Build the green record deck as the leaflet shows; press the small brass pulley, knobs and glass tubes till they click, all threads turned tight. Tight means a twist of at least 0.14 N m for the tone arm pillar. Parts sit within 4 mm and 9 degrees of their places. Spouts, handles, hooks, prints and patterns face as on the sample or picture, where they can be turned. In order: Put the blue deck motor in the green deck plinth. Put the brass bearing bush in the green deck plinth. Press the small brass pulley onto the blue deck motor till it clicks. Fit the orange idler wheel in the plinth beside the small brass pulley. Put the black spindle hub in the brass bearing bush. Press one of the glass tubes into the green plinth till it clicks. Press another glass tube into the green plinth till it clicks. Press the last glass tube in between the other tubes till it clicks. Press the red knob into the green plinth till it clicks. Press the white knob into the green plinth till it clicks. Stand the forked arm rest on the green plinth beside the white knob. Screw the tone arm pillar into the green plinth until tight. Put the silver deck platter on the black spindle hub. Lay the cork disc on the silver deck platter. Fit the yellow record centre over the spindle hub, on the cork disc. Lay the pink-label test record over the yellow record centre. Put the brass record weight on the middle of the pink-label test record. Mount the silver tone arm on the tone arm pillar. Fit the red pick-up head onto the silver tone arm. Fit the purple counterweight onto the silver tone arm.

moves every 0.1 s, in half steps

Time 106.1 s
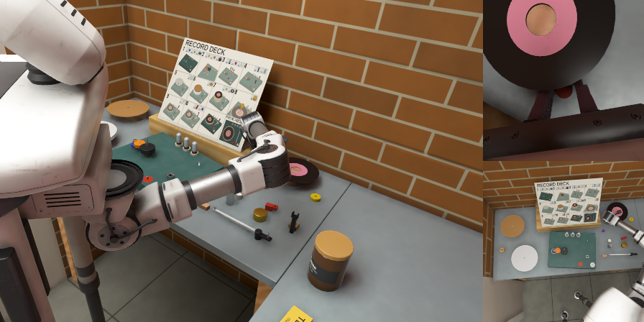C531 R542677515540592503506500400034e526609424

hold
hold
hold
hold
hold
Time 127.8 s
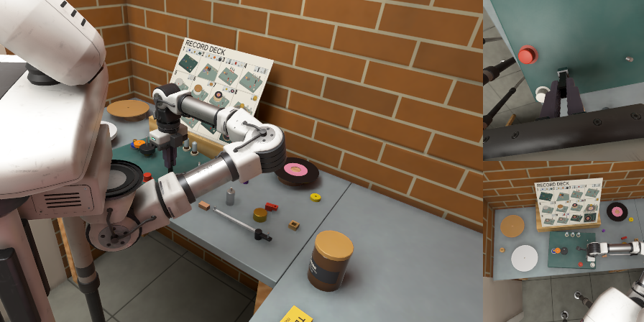C531 R455653486501600500565499576011e522598425

R500518500
hold
R500518500498500501500
hold
R500516500498500501510
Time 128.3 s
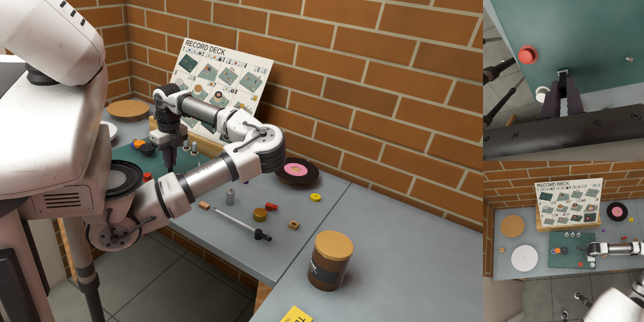C531 R455653486500600500566500576011e522598425

R500510500500500500506
R500502500
R500500500
hold
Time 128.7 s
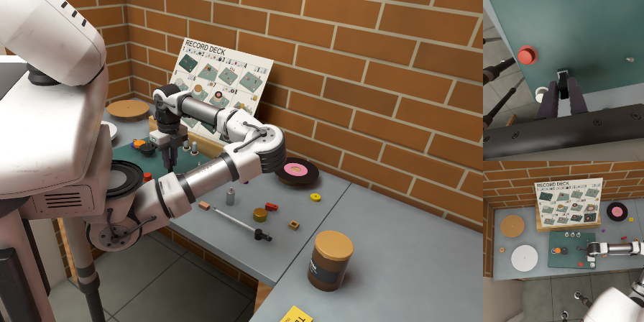C531 R455654486500600500566500576017e522598425

hold
hold
hold
hold
R500474500
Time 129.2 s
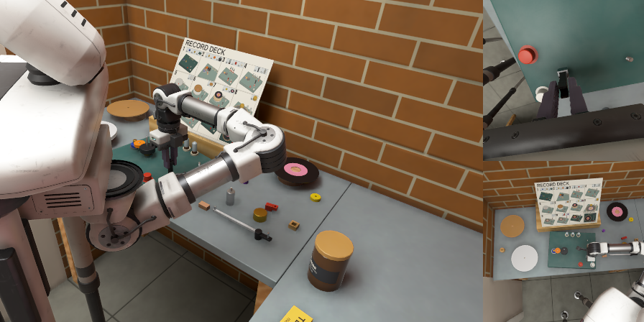C531 R455653486500600500566500576017e522598425

R504450499500498500518
R526450494500484500500
R551470490500470500500
R566492486500462500500
